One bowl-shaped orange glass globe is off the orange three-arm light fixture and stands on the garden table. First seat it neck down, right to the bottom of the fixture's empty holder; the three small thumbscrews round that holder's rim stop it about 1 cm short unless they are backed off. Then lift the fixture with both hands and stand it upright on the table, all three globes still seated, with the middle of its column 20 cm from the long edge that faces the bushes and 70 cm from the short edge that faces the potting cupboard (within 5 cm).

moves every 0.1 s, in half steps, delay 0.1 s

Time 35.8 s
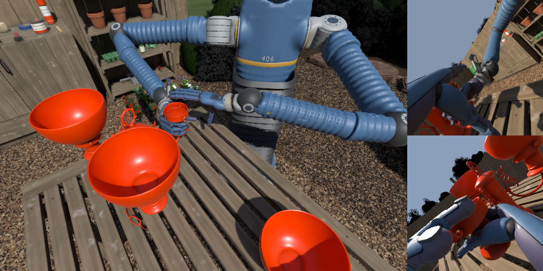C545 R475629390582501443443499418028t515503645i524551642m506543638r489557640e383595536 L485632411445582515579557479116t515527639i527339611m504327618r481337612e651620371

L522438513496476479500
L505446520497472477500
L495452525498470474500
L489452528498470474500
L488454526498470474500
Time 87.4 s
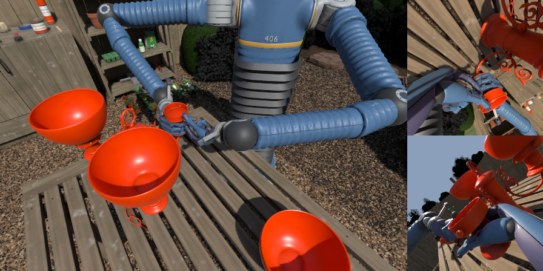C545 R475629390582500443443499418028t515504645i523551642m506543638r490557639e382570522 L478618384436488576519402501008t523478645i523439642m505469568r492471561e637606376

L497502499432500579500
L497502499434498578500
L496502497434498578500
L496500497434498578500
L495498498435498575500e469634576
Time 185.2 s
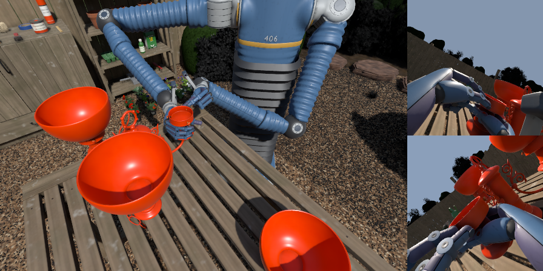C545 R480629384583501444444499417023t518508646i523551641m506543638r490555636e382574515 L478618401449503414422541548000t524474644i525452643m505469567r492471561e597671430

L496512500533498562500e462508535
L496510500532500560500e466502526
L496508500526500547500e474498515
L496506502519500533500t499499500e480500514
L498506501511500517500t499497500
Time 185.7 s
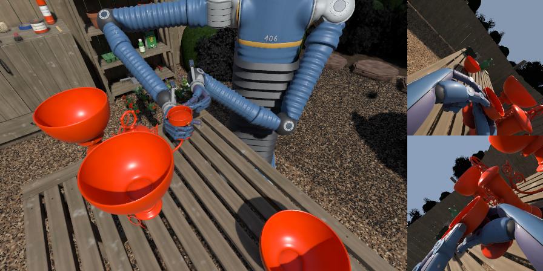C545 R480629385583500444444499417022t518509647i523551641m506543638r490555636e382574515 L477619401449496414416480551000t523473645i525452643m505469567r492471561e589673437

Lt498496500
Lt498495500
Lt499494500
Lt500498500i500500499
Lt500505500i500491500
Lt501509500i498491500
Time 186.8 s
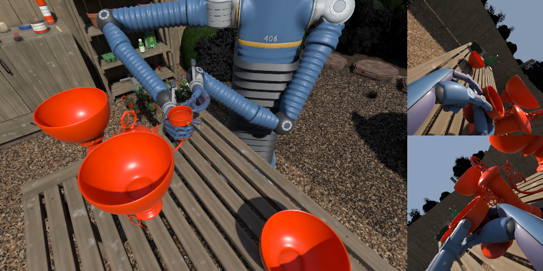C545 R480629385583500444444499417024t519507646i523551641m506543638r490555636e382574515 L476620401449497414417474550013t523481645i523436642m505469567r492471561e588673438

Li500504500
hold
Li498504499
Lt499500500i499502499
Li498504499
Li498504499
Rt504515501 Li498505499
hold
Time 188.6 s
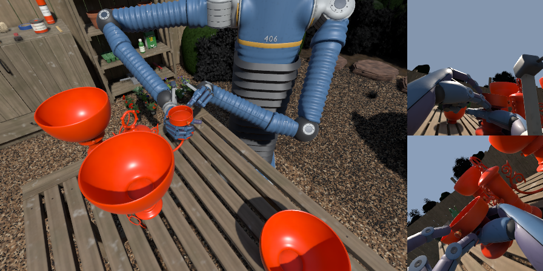C545 R480629385583500444444499417024t519507646i523551641m506543638r490555636e382575515 L479619401454511412460586532010t523478645i523436642m505469567r492471561e607661413

L503488501459500409500i500503500e547418411
L501490502459500409500e540404411
L499490503458502407500e535396413
L497492504458502407500e528390421
L497492504459502409500e517382427
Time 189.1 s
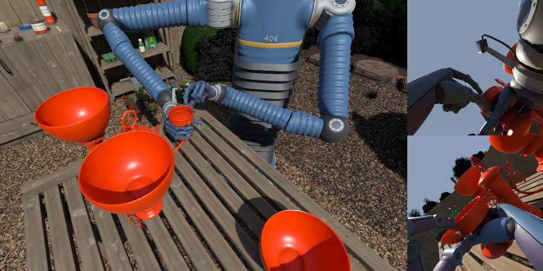C545 R480629385583500444444499417024t520507646i523551641m506543638r490555636e382574515 L479617401464511407540592495009t523478645i523439642m505469567r492471561e617636391

L497490504459502409500e505370430
L496494504460500406500e491362437
L496494504460500406500e476352447
L496494504461500408500e463340458
L496498506461500408500e452336470
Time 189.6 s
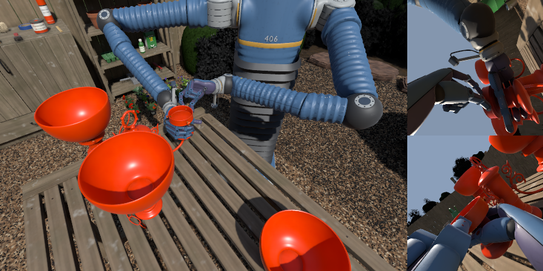C545 R480629385583500444444499417024t520507646i523551641m506543638r490555636e382575515 L478616402470503405590534473009t523478645i523439642m505469567r492471561e616608378

L496498504461500408500e438328484
L496500504461500408500
L499500503460498406500e436386510
L499500503460498406500e451472513
L501504502461498408500e462542513
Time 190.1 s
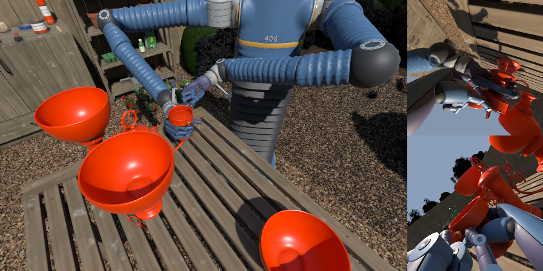C545 R480629385583500444444499417024t520507646i523551641m506543638r490555636e382575515 L476616402468492406581446477009t523478645i523439642m505469567r492471561e602567374

L501506502461498408500e460572513
L502504499461500408500i501499500e456586520
L501504502458500407500e450590525
L503504501462498419500e453580526
L504502503471498438500e461564524
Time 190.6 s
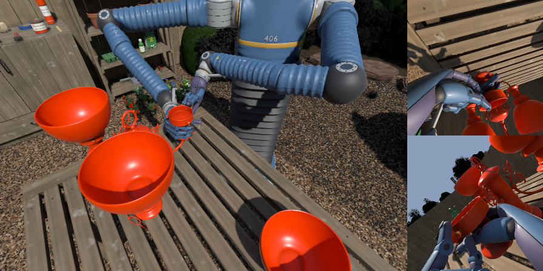C545 R480629385583500443444499417024t520507646i523551641m506543638r490555636e382574515 L475618403459488410513401507009t523478645i523438642m505469567r492471561e592582378

L504498500483498462500i499501500e477542516
Rt502515501r499497498
L503498501496500497500
hold
hold
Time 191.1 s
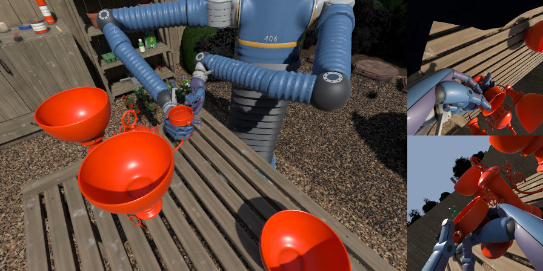C545 R480629385583500444444499417024t519508646i523551641m506543638r490554635e382574515 L476619403457488411490402518009t523478645i523439642m505469567r492471561e587591381

Ri497486495r500499500 Lt500493500i501510500
Li501509501
Li500510500
Lt500496500i499512498
L502494499t500493499i498514496
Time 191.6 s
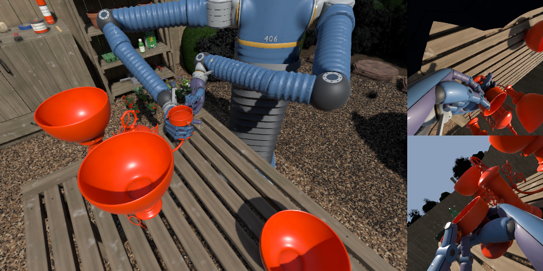C545 R480629385583500444444499417024t519508646i523551641m506543638r490554636e382574515 L476619403457488411490402518002t523474645i525444645m505469567r492471561e587591381

Lt500491499i498513496
Lt500488499
Lt500488499
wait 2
L502494499504500513500e512542505
L499492498512498528500e525582510
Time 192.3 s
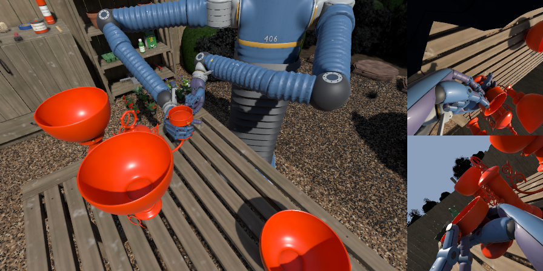C545 R480629384583500444444499417024t519508646i523551641m506543638r490554636e382574515 L475619403457489411491402517000t522471644i525443646m505469567r492471561e588594381

L501494497520498544500e538592510
L499492498524500557500
L499490498526502565500
L499492498527502567500
L499492498530500568500
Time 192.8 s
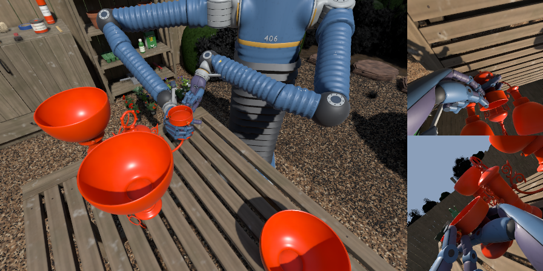C545 R480629385583500444444499417024t519508646i523551641m506543638r490555636e382574515 L476617403463489408535406497000t521470644i526445645m505469567r492471561e601616384

L499490498530500568500
Rt503515501i497484494 L499490498527502567500e550568520
L499490498527502567500e550566524
L500488500527502567500
L503486501528502569500t499509501
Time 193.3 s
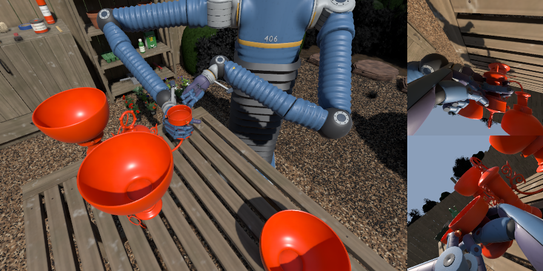C545 R479629385583501444444499417023t521509646i523551641m506543638r490554636e382574516 L476617402469495405580445477000t523465644i526447645m505469567r492471561e614636391

Rt500514501 L504486503528502569500t499516501
L504484503525502568500t499520501
L504484503525500568500t500504500e528600582
L506484504526500570500t500495500e520600593
Rt498512500 L506482504526502570500t500491500e512602608
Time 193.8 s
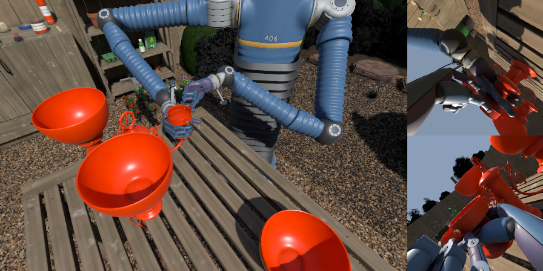C545 R479628384583501444444499417021t522511647i523552641m506543638r490554636e382574516 L477618401471502404596498471007t522481645i526449644m505469567r492471561e621657406

Rt495511500r499500501 L507482505526502570500e502602624
L509480504526500570500t500497500e489596640
L509482504526500570500e478590652
L508488503525498568500e470578654
Ri497485494r500498499 L509494500527498567500e473550612
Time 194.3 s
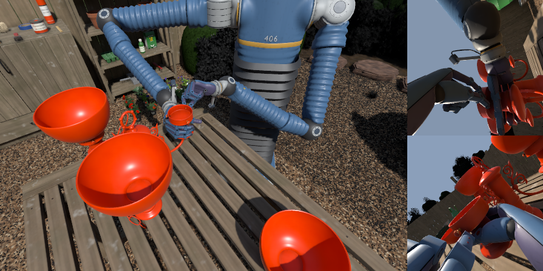C545 R480628385583502444444499417023t519508646i523551641m506543638r490555637e382574516 L478617401468509406578559479000t522472645i523456641m505469567r492471561e622682439

L508494498527498567500e481518547
L509496496527498567500e485504514
Rt501514501i497486495 L509498496529498566500e483496497
L506500495529500566500e479490484
L504500496529498566500e474488479
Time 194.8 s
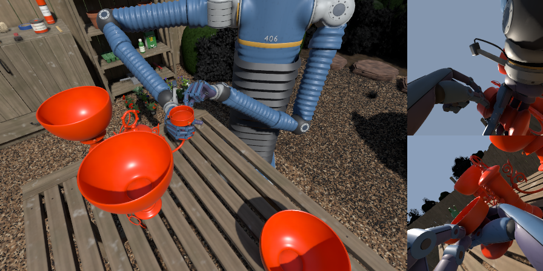C545 R481629384582501443443500418024t517508646i523551641m506543638r490555636e382574514 L479617401462512408531595500000t522472645i523454642m505469567r492471561e617688453

L507504496529498566500e470482470
Rt503514501 L505504497530498565500e469474455
L504504496530498565500e463466445
L504504496530498565500e460464446
L505506497530498565500e457464450
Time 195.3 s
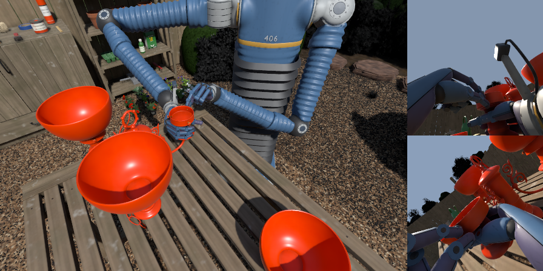C545 R481629384582500443443499418024t518508646i522551641m506543638r490555636e382574514 L478618401454510412468591528000t522472645i523454642m505469567r492471561e608681441

L505506497532498564500e455462455
L504508498532498564500e453462459
L503508496532498564500e453462463
Rt503514501 L501510497534498564500e454470476
L501510497534498564500e456488506
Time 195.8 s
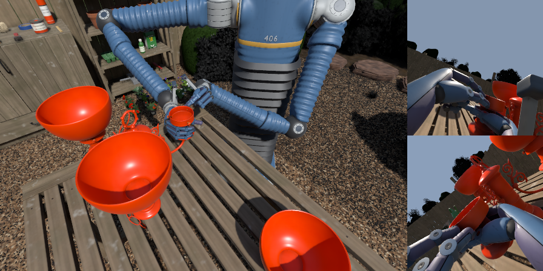C545 R481629384583500444444499417023t518508646i522551641m506543638r490555636e382574514 L478618402449504414426548547000t522472645i524453642m505469567r492471561e598672431

L499510498534498564500e460498518
L499510498531498563500e464506531
L499512498530500561500e470502524
L497512499528500551500e477506525
Rt504513501i498485494 L497512499522500536500e479510530
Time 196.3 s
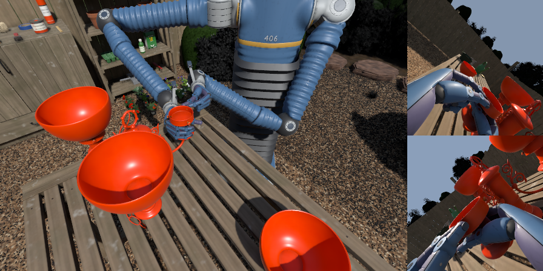C545 R480629385583500444444499417023t518509646i522551641m506543638r490555636e382574515 L477618402448497415415488552000t522472645i525451643m505469567r492471561e590672436

L496506500513500521500t500499500
Lt500495499
Lt500493499
Lt500490499
Lt499490499
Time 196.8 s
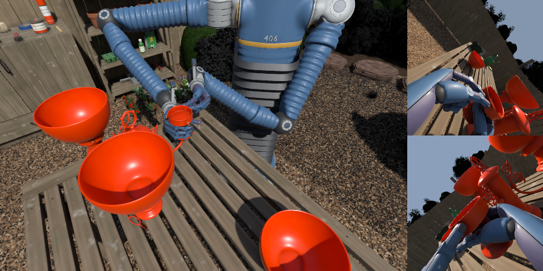C545 R480629385583500444444499417022t520510647i523550641m506543638r490555636e382574515 L477619402449496414418474550000t523472644i524450643m505469567r492471561e588673439

Lt499501500i501490500
Lt498508501i499491500
Lt498515500i498491499
Lt498517500i498490500
Lt500504500i500488501
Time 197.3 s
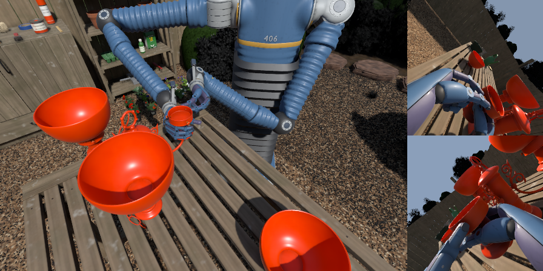C545 R480629385583500444444499417022t520510647i523550641m506543638r490555636e382574515 L477620402449496414418474550010t521481645i523442642m505469567r492471561e588674439

Lt501496500i503490502
Lt502492500i502500501
Li500506500
Lt501497500i499507499
Li499505498
